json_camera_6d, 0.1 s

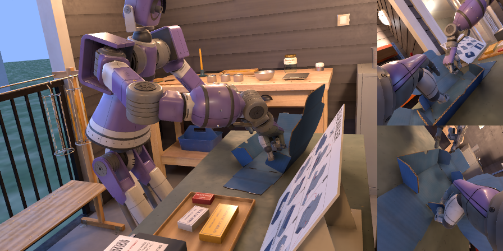R 268 107 1029, 30 95 11, 47 -25 85, 0, tips 18 36 106, 20 50 107, 6 45 64, -10 42 56. L 235 1 1190, 33 87 -36, -23 45 86, 38, tips 15 -10 124, 15 -83 125, 6 -44 74, -10 -40 66. Base. Camera 468, -11 -95 -28
{"right": {"position": [0.268, 0.107, 1.029], "rotation": [-0.829, 0.204, 0.520, 0.469, -0.251, 0.847], "gripper": 0.000, "thumb": [0.018, 0.036, 0.106], "index": [0.020, 0.050, 0.107], "middle": [0.006, 0.045, 0.064], "ring": [-0.010, 0.042, 0.056]}, "left": {"position": [0.235, 0.001, 1.190], "rotation": [-0.914, 0.203, -0.351, -0.232, 0.447, 0.864], "gripper": 0.038, "thumb": [0.015, -0.010, 0.124], "index": [0.015, -0.083, 0.125], "middle": [0.006, -0.044, 0.074], "ring": [-0.010, -0.040, 0.066]}, "base": [0.000, 0.000, 0.000]}

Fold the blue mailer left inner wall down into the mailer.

{"right": {"position": [0.264, 0.112, 1.038], "rotation": [-0.826, 0.095, 0.556, 0.541, -0.145, 0.828], "gripper": 0.000, "thumb": [0.020, 0.052, 0.096], "index": [0.023, 0.036, 0.097], "middle": [0.006, 0.045, 0.063], "ring": [-0.010, 0.042, 0.056]}, "left": {"position": [0.235, 0.000, 1.189], "rotation": [-0.914, 0.202, -0.351, -0.232, 0.447, 0.864], "gripper": 0.038, "thumb": [0.015, -0.011, 0.124], "index": [0.015, -0.083, 0.125], "middle": [0.006, -0.044, 0.074], "ring": [-0.010, -0.040, 0.066]}, "base": [0.000, 0.000, 0.000]}
